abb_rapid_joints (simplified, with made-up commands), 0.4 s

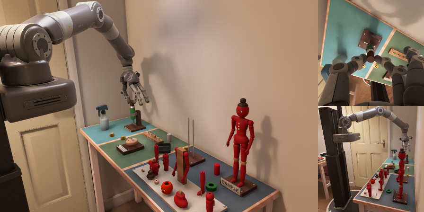R joints -30 68 1 55 -23 67 93, 686 356 878, 2 -5 -100, 20 -98 6, 17, tips 0 -22 176, 30 95 176, 0 19 178, -30 94 176. Torso joints 845. Base. Camera -156 -782 1243, 66 70 -28, 72 -69 -5
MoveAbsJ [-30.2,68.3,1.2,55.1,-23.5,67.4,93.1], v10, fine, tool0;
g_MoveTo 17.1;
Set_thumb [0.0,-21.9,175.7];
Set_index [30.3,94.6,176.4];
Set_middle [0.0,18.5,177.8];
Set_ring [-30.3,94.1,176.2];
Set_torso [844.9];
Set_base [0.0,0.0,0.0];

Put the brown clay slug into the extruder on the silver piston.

MoveAbsJ [-30.2,69.7,1.1,54.4,-23.2,66.6,93.4], v40, fine, tool0;
g_MoveTo 2.1;
Set_thumb [0.0,-14.0,173.2];
Set_index [30.3,94.9,176.3];
Set_middle [0.0,3.8,172.4];
Set_ring [-30.3,94.1,176.1];
Set_base [-0.1,0.0,0.0];
